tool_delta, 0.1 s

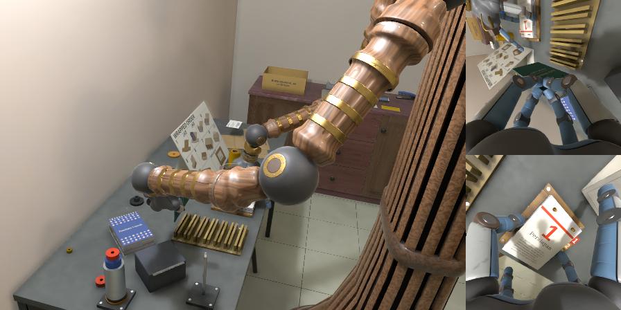R 83 841 1266, -16 99 6, 24 -2 97, 107, tips 0 -63 179, 130 0 170, 0 64 179, -129 0 169. L -132 702 1024, 17 68 72, 58 52 -63, 3, tips 0 10 177, 11 0 177, -1 -12 177, -12 -1 177. Base. Camera 878, 3 46 89, 100 -7 0

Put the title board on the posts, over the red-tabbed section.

R502500488500500500515t500493500i511500492m500508500r489500493 L521479473500501500497t500482488i473500481m501526482r526503482 B500500500
